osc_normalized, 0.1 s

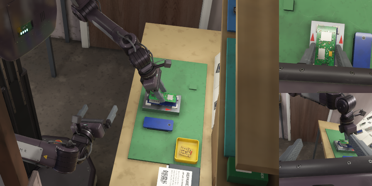R 382 26 176, -28 96 -7, 90 29 32, 110. L 476 304 68, 42 21 -88, 45 -89 0, 45. Base. Camera 1054 -736 1369, -37 56 -74, 82 58 3

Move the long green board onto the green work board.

[0.000, 0.000, 0.000, 0.000, 0.000, 0.000, -1.00, -0.050, 0.095, 0.012, 0.000, 0.000, 0.000, 0.25, 0.000, 0.000, 0.000]
